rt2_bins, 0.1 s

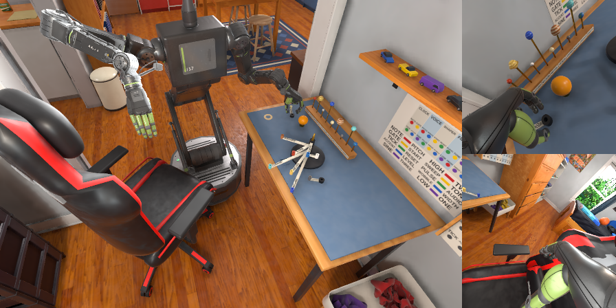R 379 -290 989, 0 0 -100, 100 0 0, 96, tips 15 -12 123, 21 106 124, 4 106 125, -13 107 122, -28 104 102. L 272 450 744, 7 -2 -100, -38 -92 -1, 38, tips 15 -20 125, 24 -73 125, 6 -73 125, -10 -40 66, -21 -39 59. Base. Camera 1154 -287 1604, -62 26 -74, 39 92 -1

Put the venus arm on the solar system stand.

0 128 128 128 128 128 128 0 128 128 128 128 128 128 128 128 128 128 128 128 128 128 128 128 128 128 128 128 128 155 128 128 128 128 128 128 128 128 128 128 128 128 128 128 128 128 128 128
